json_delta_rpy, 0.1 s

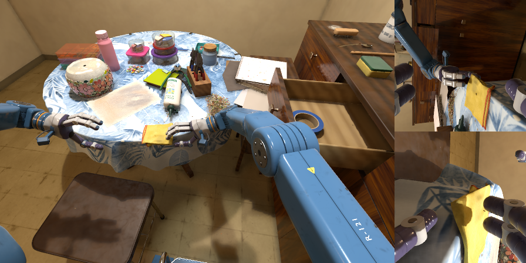R 593 171 763, -25 88 -40, -7 40 92, 45, tips 0 -32 145, 12 31 146, -12 31 146. L 490 388 867, 0 -96 -28, -8 28 -96, 91, tips 0 55 146, 12 -54 147, -12 -54 147. Head 9 47. Camera 154 12 1320, 66 10 -74, 15 -99 0

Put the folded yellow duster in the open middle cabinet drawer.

{"right": {"position": {"x": -1.0, "y": 7.0, "z": 0.6}, "rotation": {"roll": -0.3, "pitch": -0.6, "yaw": 0.9}}, "left": {"grip": 0.73}}
